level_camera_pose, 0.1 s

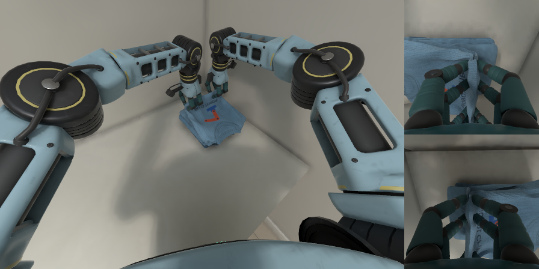R 62 363 544, -2 98 17, 62 15 -77, 1, tips 19 -11 129, 19 6 128, -19 8 129, -19 -10 129. L -47 363 461, -2 98 18, -62 -15 77, 3, tips 19 11 128, 19 -8 129, -19 -8 128, -19 11 129. Base. Camera 1277, 0 77 63, 100 0 0
R516591386498598517562515423001t500500500i500500500m500500500r500500500 L488591365498598518438485577003t500500500i500500500m500500500r500500500 B500500500

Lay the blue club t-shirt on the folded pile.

R513594389497598520562517423000t500525485i500467473m500465472r500538471 L486594368498598521439482577000t500476486i500535472m500536472r500462471
